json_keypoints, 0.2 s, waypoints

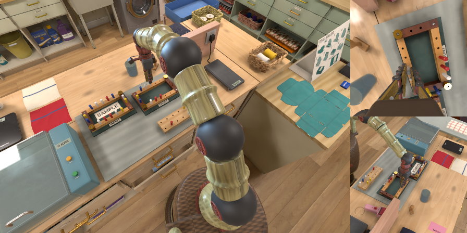R 757 171 96, 0 1 -100, -99 -15 0, 11. Camera 46 179 841, 49 -12 -86, -22 -97 0
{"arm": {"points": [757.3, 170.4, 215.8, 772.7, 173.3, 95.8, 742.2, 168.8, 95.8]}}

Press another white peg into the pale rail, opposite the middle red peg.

{"arm": {"points": [757.0, 171.1, 214.4, 767.5, 172.9, 94.5, 747.8, 169.9, 94.4]}}
